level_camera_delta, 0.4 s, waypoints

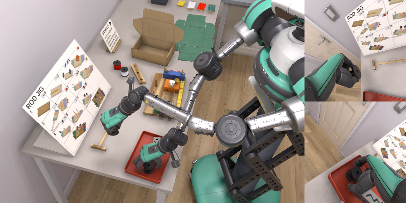R -5 1136 641, -4 100 1, -100 -4 -9, 56, tips 15 11 124, 24 83 126, 6 82 125, -10 40 64, -22 39 58. L -145 954 706, 0 100 0, 99 0 15, 0, tips 13 -35 123, 16 -54 124, 7 -45 63, -10 -43 56, -22 -41 51. Base. Camera 1157, 1 75 67, 100 -1 0

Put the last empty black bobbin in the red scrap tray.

R500473503500498500501t500500500i500500500m500500500r500500502l501500502 L514517502503490502500t501489497i502510496m500500500r500500500l500500500 B500500500
